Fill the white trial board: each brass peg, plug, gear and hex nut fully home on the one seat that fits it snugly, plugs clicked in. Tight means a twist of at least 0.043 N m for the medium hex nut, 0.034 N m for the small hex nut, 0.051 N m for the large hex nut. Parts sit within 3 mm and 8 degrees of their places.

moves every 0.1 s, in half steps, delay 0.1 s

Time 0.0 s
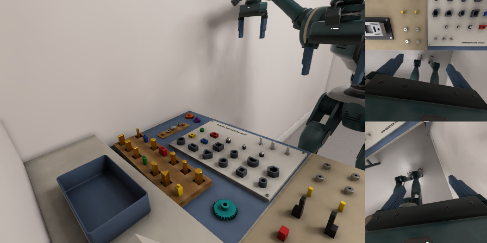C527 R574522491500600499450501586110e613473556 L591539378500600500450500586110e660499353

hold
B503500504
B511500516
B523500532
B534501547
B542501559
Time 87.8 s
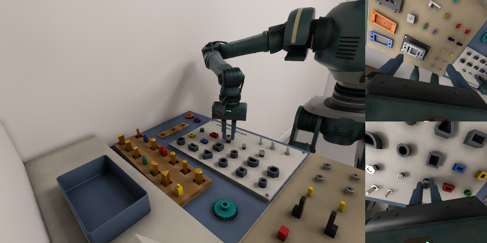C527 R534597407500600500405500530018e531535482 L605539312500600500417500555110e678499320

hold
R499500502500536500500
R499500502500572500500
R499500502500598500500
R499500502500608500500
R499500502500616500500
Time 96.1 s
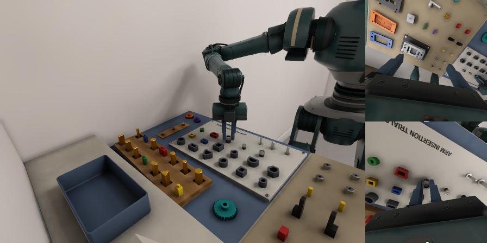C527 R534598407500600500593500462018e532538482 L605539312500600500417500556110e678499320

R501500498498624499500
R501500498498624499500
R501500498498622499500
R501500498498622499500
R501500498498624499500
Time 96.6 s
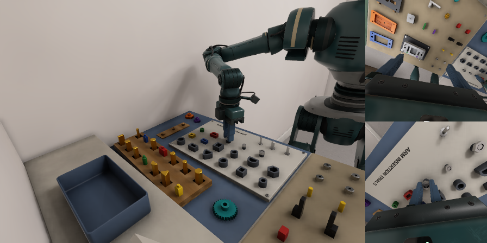C527 R534598407500600500507500400018e532539482 L605539312500600500417500556110e678499320

R501500498498622499500
R501500498498606499500e499494502
R501500498498588499500
R501500498497568500500
R501500498497546500511
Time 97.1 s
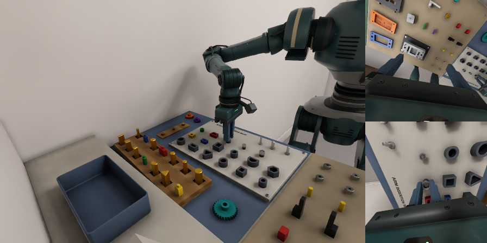C527 R534598407500600500427500432018e532539482 L605539312500600500417500555110e678499320

R501500498498524499500
hold
hold
hold
hold
R499498502499466502500
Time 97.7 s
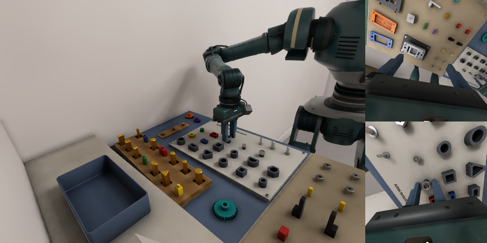C527 R534598407501600499420500440029e532539482 L605539312500600500417500555110e678499320

R499498502499428502500
R499500502500400500500
R500500500502386501500
R500500500500378503500
R500500500499378502500
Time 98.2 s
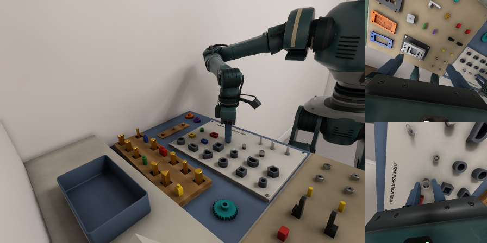C527 R534598407500600499495499400029e532538483 L605539312500600500417500555110e678499320

R500500500500376500500
R500500500502378501500
R500500500500378503500
R502500501499376502500
R500500503500376500500
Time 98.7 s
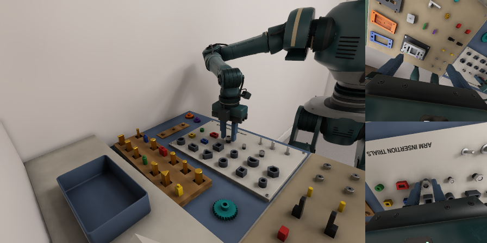C527 R534598407500600498588499452029e532537483 L605539312500600500417500555110e678499320

R499500502502378501500
R497500500500376503500
R500500500499376502500
R500500500500378500500
R500500500502376501500
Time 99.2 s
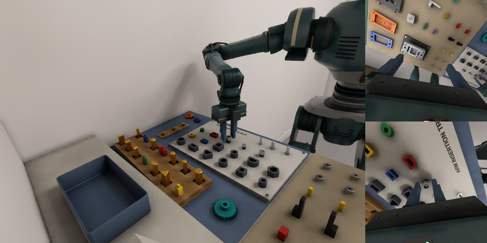C527 R534598408500600499581501558029e532536483 L605539312500600500417500556110e678499320

R498500499502376501500
R498500499500376500500
R500500500500378500500
R500500500499378502500
R500500500499378502500
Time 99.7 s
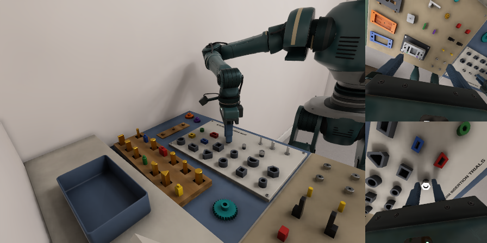C527 R533598408500600499483501598029e531536483 L605539312500600500417500556110e678499320

R500500500500380503500
R500500500502394501500
R500500500502410501500
R500500497500434500500
R501500498500454500480
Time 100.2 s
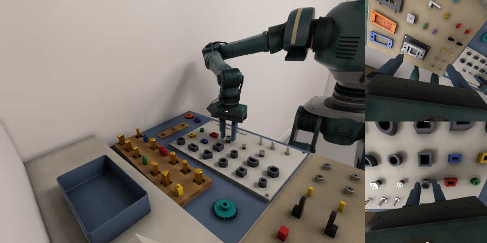C527 R533598407500600499413501549029e531536482 L605539312500600500417500555110e678499320

R500500500500476500500
hold
hold
hold
hold
R499500502500506500500
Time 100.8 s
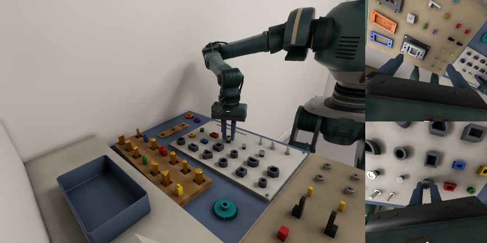C527 R534598407500600499408501540018e531536482 L605539312500600500417500555110e678499320

R499500502500536500500
R499500502500570500500
R499500502500600500500
R499500502501616498500
R499500502500622497500
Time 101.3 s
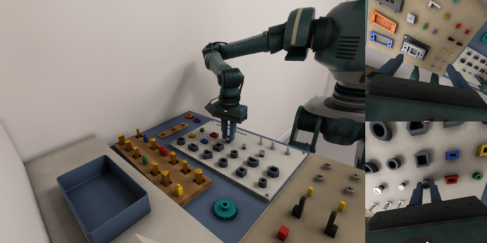C527 R533598407500600499443501582018e531536482 L605539312500600500417500555110e678499320

R499500502498624499500
R499500502498624499500e500496503
R500500503498624499500
R500500503498626499500
R502500501498626499500
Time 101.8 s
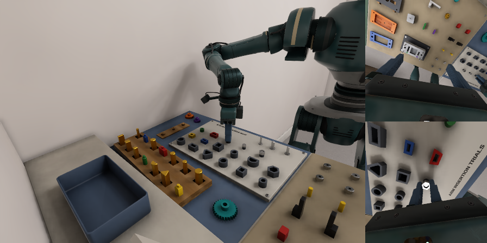C527 R533598407500600499548501588018e531536483 L605539312500600500417500555110e678499320

R502500501500624497500
R502500501500624497500
R500500500498624499500
R500500500498622499500
R500500500500624497500
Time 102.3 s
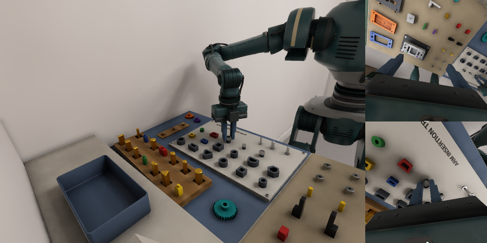C527 R534598407500600499600500495018e532538483 L605539312500600500417500556110e678499320

R500500500500624497500e500500500
R500500500500624497500
R500500500498622499500
R500500500498622499500
R500500500500622497500
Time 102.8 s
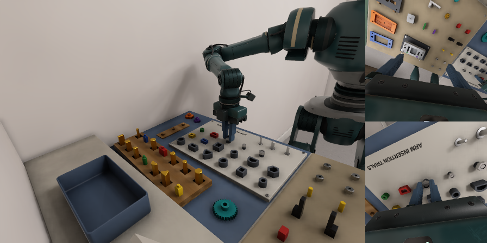C527 R534598407500600499539499408018e532539483 L605539312500600500417500556110e678499320

R498500499500624497500
R498500499498620499500
R498500499498606499500
R498500499498590499500
R498500499498566499500e499494502
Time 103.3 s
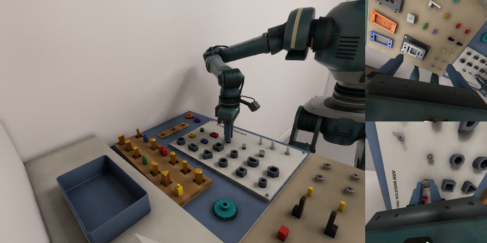C527 R534598407500600499440499420018e532540483 L605539312500600500417500556110e678499320

R500500500498546499511
R500500500500524500500
R500500500500508500500
hold
hold
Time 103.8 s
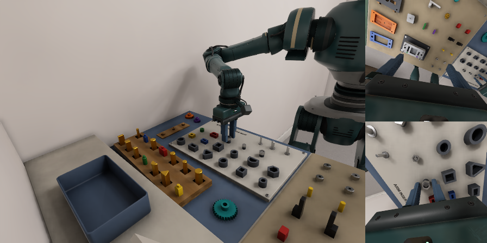C527 R534598407500600499420499440029e532540483 L605539312500600500417500555110e678499320

hold
R500500500500464500500
R500500500500428500500
R500500500500400500500
R501500498500384500500
R501500498499378502500
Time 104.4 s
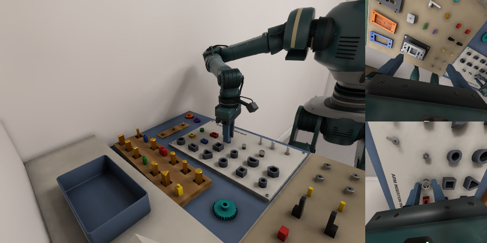C527 R534598407501600499463499407029e532539482 L605539312500600500417500555110e678499320

R502502501500378503500
R500500503500378503500
R500500500502376501500
R500500500500376500500
R500500500500378500500
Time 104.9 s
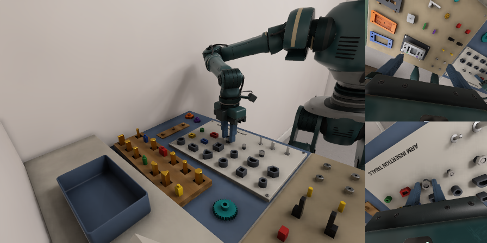C527 R534598407500600499567499426029e532538482 L605539312500600500417500555110e678499320

R499500502499376502500
R499500502499378502500
R499500502502376501500
R500500500502376501500
R500500500500378500500
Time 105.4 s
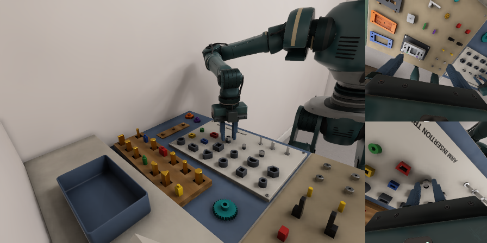C527 R534598408500600499596500528029e532537483 L605539312500600500417500556110e678499320

R500500500500378500500
R500500500499376502500
R498500499499376502500
R498500499500376503500
R498500499502378501500
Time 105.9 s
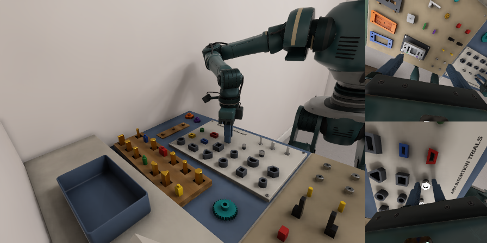C527 R533598408500600498517501599029e531536483 L605539312500600500417500556110e678499320

R500500500502376501500
R500500500500378500500
R500500500500392500500
R500500500500412500500
R501500498502434501500
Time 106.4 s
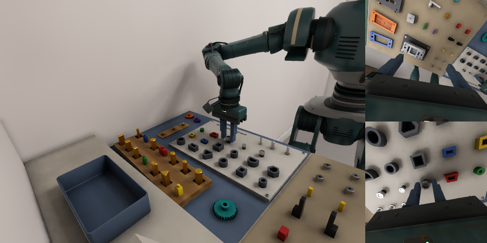C527 R533598407501600499423501564029e531536482 L605539312500600500417500556110e678499320

R500500500500454503480
R500500500500476500500
hold
R500500500500500500500
R500500500500506500500
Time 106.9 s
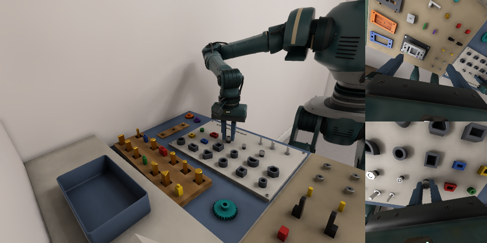C527 R534598407500600499408501540018e531536482 L605539312500600500417500555110e678499320

R500500500500536500500
R500500500500570500500
R499500502498598499500
R499500502498616499500
R499500502501622498500e499496502
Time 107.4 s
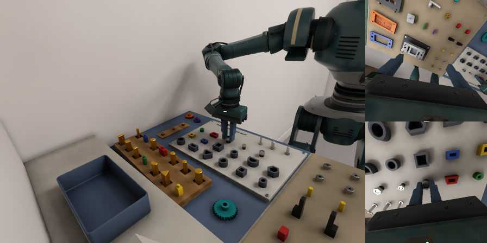C527 R533598407500600499443501582018e531536483 L605539312500600500417500555110e678499320

R500500500500622497500
R500500500498622499500
R500500500498622499500
R502500501498622499500
R502500501498624499500
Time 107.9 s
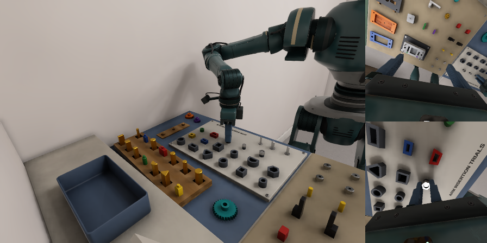C527 R533598407500600499549500587018e531537482 L605539312500600500417500556110e678499320

R502500501498624499500
R502500501498622499500
R502500501498622499500
R500500500498624499500
R500500500498622499500
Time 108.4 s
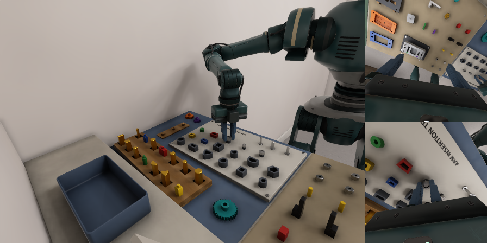C527 R534599407500600499600500494018e532538483 L605539312500600500417500556110e678499320

R501500498498622499500
R501500498500622497500
R501500498500624497500
R501500498498624499500
R501500498498624499500e500498500
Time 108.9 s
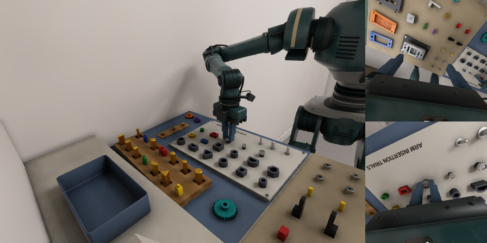C527 R534599407500600499539499408018e532539483 L605539312500600500417500556110e678499320

R501500498498624499500
R500500500498620499500
R500500500498606499500
R498500499498588499500
R498500499498566499500
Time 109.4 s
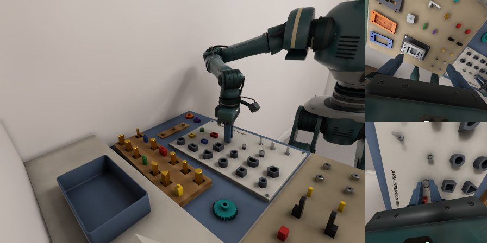C527 R534599407500600500440500420018e532540482 L605539312500600500417500555110e678499320

R498500499498546499511
R500500500498526499500
hold
R500500500
hold
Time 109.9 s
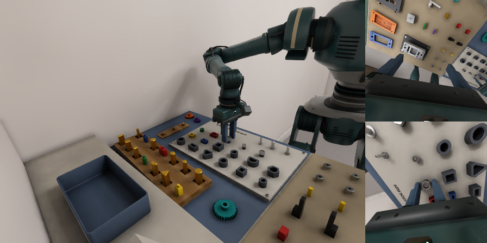C527 R534599407501600499419500441029e532540483 L605539312500600500417500555110e678499320

hold
R500500500499464502500
R502500501499426502500
R502500501500400500500
R501500498500390500500
R500500500500384503500
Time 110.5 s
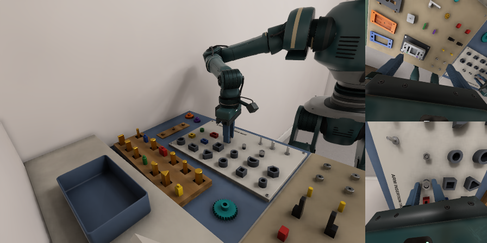C527 R534599407501600499462499408029e532539483 L605539312500600500417500555110e678499320

R502500501500382503500
R500500500500382500500
R500500500500382500500
R500500500499382502500
R502500501499382502500
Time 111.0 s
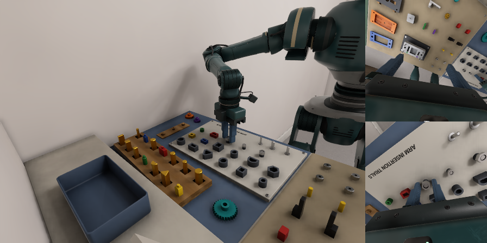C527 R534599407501600499563499422029e532538483 L605539312500600500417500555110e678499320

R499500502500384503500
R499500502500382503500
R500500500502382501500
R500500500500382500500
R500500500500382500500
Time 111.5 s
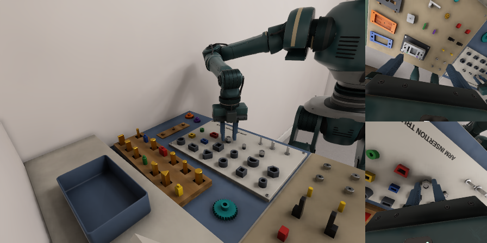C527 R534599407500600499598500518029e532537483 L605539312500600500417500555110e678499320

R499500502499384502500
R500500500500382503500
R498500499500384503500
R498500499500396500500
R500500500500412500500
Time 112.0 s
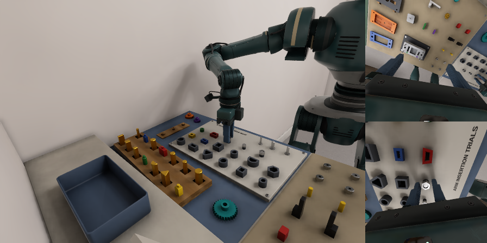C527 R534599407500600498533502594029e532536483 L605539312500600500417500556110e678499320

R500500500502434501500
R500500500502454501480
R500500500500476500500
hold
hold
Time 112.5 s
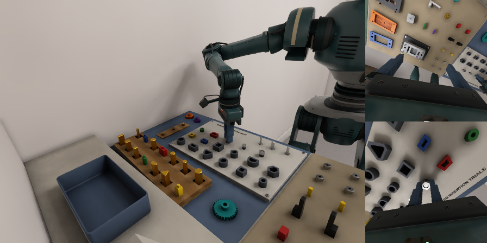C527 R534599407500600499489501599019e531536483 L605539312500600500417500555110e678499320

R500500500500500500500
hold
hold
R499500502500536500500
R499500502500572500500
R500500503498594499500
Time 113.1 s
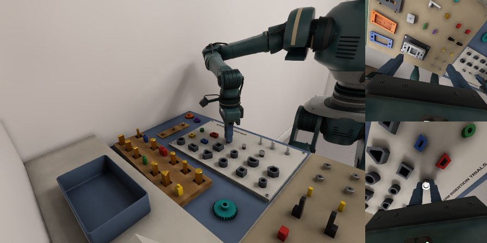C527 R534599407500600499514501599018e532537483 L605539312500600500417500555110e678499320

R502500501500602497500
R502500501500604497500e498494499
R502500501500604497500
R502500501500606497500
R502500501501606498500
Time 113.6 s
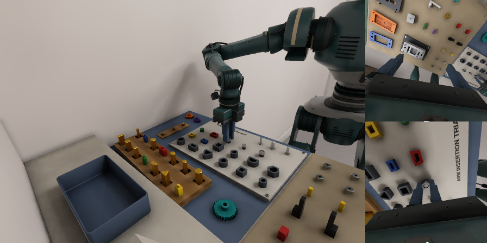C527 R534599407500600498588500547018e532536483 L605539312500600500417500555110e678499320

R502500501501604498500
R502500501500604497500
R502500501500606497500
R502500501500604497500
R502500501500596497500
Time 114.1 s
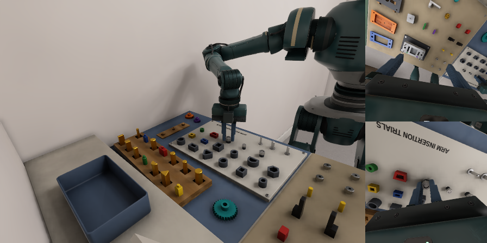C527 R534599407500600499589499455018e532538483 L605539312500600500417500555110e678499320

R503500500500586497500
R503500500500566497500
R503500500500550497500
R503500500500542497500
R503500500500540497500
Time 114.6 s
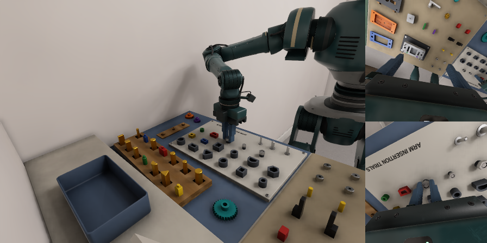C527 R534599407500600499549499413018e532538483 L605539312500600500417500556110e678499320

R503500500500540497500
R503500500498540499500
R503500500498530499500
R503500500500518497500
R503500500500514497500
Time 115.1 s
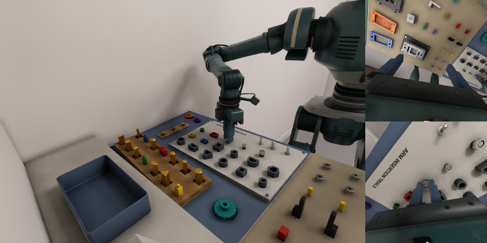C527 R534599407500600499522499402018e532539483 L605539312500600500417500555110e678499320

R503500500498514499500
R500500500500498500500
hold
hold
hold
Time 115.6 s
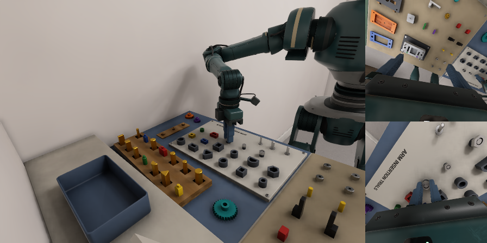C527 R534599407500600499521499402018e532539483 L605539312500600500417500555110e678499320

hold
R500500500500504500500
R500500500500506500500
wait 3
R500500500500504500510
R500500500500504500509
hold
hold
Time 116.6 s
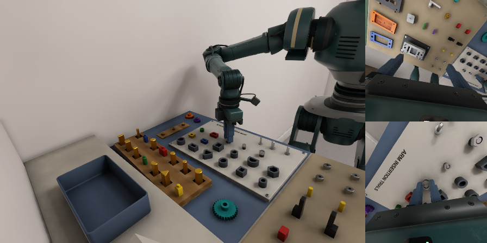C527 R534599407500600499519499402018e532539483 L605539312500600500417500555110e678499320

hold
hold
hold
hold
R500476500
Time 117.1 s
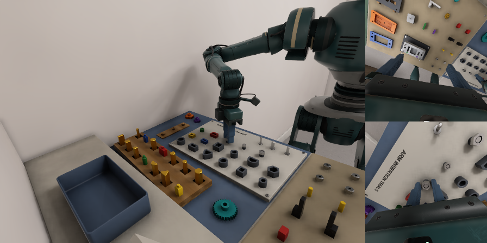C527 R534599407500600499518499402027e532539483 L605539312500600500417500556110e678499320

R499452494500500500506
R493438468500496500500
R485440436500494500500
R478462404500492500500
R473486385500490500500
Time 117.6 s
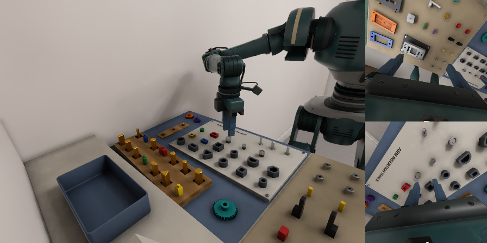C527 R531586395500600498521498402033e530544470 L605539312500600500417500555110e678499320

R473500376500490500500
R473502376500490503500
R473502376500490503500
R471502378499490502500
R471502375499490502500
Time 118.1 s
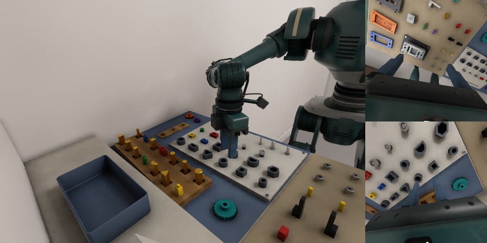C527 R524586363501600499530499405033e533548436 L605539312500600500417500555110e678499320

R471504378499490502500
R474518390499490502500
R477534408499492502500
R485546443
R492550475497498503500
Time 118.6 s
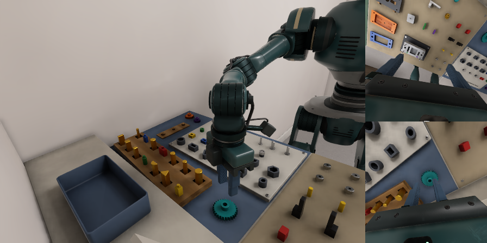C527 R519592338502600500537499407033e545540408 L605539312500600500417500555110e678499320

R494538495
R496518499
hold
hold
hold
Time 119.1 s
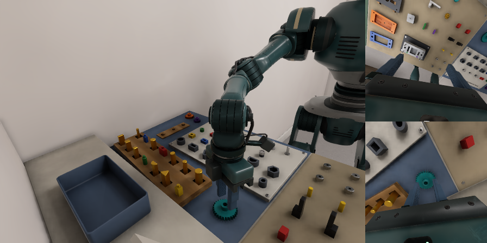C527 R518597337501600499537498407033e546542407 L605539312500600500417500556110e678499320

R497514500
R496528499500498500500
R497530500
R499520502
R499510502
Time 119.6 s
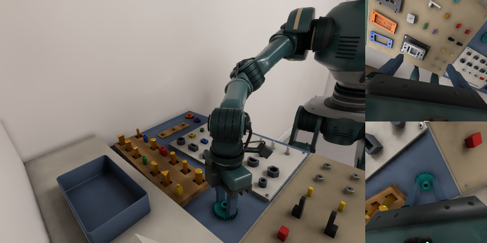C527 R518602337501600499538499408033e547543406 L605539312500600500417500555110e678499320

hold
hold
R500500500500500500477
hold
hold
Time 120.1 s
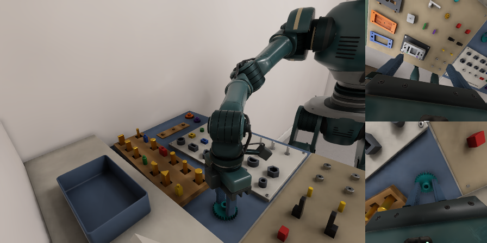C527 R517602337501600499538499408021e547543406 L605539312500600500417500555110e678499320

hold
hold
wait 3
R500474500
R502446504500498500500
R514416517500490500500
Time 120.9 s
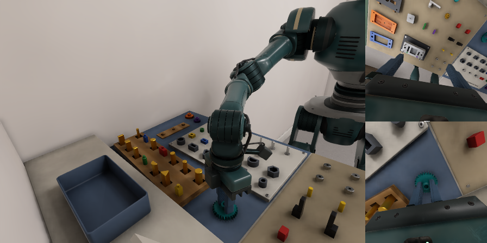C527 R517599337500600499538498408019e546542408 L605539312500600500417500555110e678499320

R530408533500482500500
R551434555500470500500
R567472573501460498500
R578496588503452500500
R584498596501446498500e468516593
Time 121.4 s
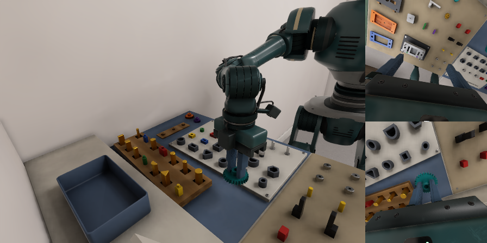C527 R529583350500600498560499420019e535544426 L605539312500600500417500556110e678499320

R591500601501442498500e468498595
R594502603501442498500e471484588
R594502603503442500500e480486577
R592500602503444500500
R589504597503444497500
